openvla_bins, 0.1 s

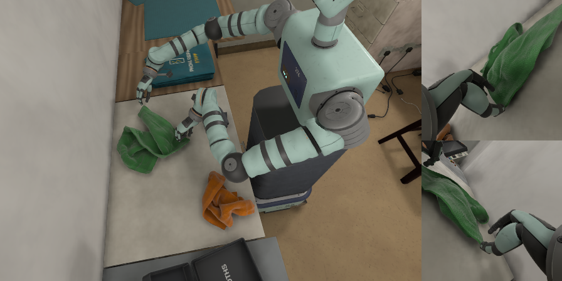R -302 -176 1012, -16 81 57, -44 45 -77, 12, tips 13 22 104, 13 57 105, 5 37 62. L -109 -14 925, -5 57 82, 80 -47 37, 21, tips 13 -16 104, 13 -63 105, 6 -36 63. Base. Camera 1648, -5 -51 -86

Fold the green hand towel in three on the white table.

129 130 130 122 124 128 41 128 128 128 128 128 128 128 128 128 128 131 132 128 128 128 67 128 128 128 128 128 128 128 128 128 128 128 128
